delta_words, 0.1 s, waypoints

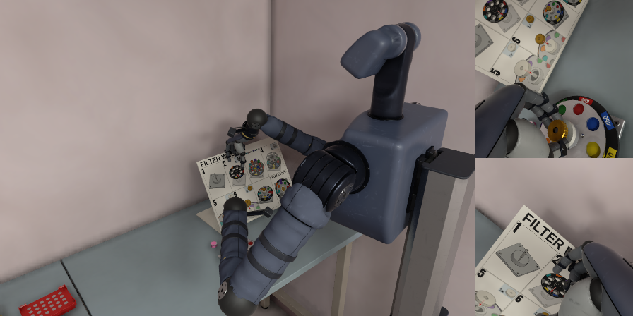R -23 624 1300, 0 100 0, -66 0 75, 40, tips 15 9 124, 15 84 125, 7 43 74, -10 40 66, -22 39 59. L -11 807 1051, -1 100 -1, 2 -1 -100, 21, tips 18 -30 123, 23 -67 125, 5 -65 124, -10 -41 57, -22 -42 51. Camera 891, -1 42 91, 100 3 0

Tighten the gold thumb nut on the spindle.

R away 1 ccw 1 close 1t500501500i500500500m500500500r500500500l500500500 L right 0 tipaway 1 cw 10 close 14t501471488i498516495m500510495r501501501l501501500
